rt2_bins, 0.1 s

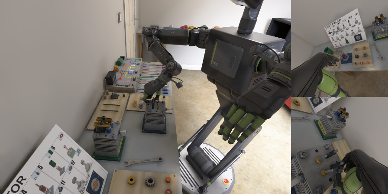R 426 -126 113, 3 -17 -98, 100 -3 3, 4, tips 18 33 106, 18 60 108, 7 43 74, -10 41 66, -21 39 59. L 405 345 339, 0 0 -100, -100 0 0, 96, tips 15 12 123, 21 -106 124, 4 -106 125, -13 -107 122, -28 -104 102. Base. Camera 780 530 652, -36 -74 -56, -90 43 2

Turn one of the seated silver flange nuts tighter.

0 128 128 128 128 128 128 248 128 129 128 128 128 128 128 128 128 128 128 128 128 128 128 128 128 128 128 128 128 0 128 128 128 128 128 128 128 128 128 128 128 128 128 128 128 128 128 128
